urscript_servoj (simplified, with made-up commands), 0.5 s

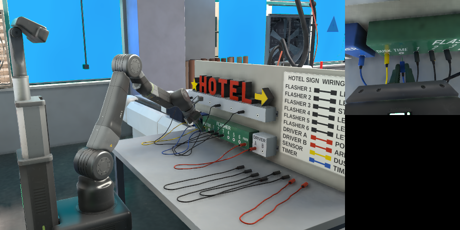R joints -27 37 79 -26 35 44, 688 194 930, 57 0 -82, 1 -100 0, 12. Torso joints 337. Base. Camera -210 -1261 1383, 44 87 -21, 89 -45 -2
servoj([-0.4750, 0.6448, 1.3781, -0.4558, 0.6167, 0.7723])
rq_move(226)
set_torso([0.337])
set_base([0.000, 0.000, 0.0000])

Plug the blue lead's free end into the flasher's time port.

servoj([-0.4558, 0.6964, 1.2919, -0.4324, 0.6363, 0.7349])
rq_move(255)
